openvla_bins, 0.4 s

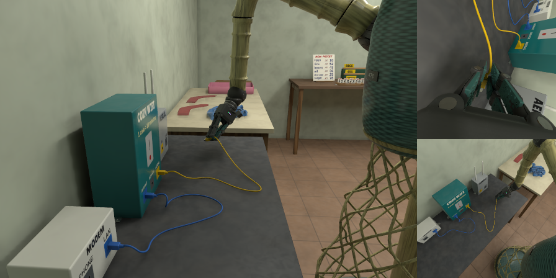R 20 -15 1277, -47 82 -33, -69 -58 -44, 12. Base. Camera 502, 0 -95 -33

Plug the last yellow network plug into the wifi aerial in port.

94 136 126 100 84 156 0 128 128 128
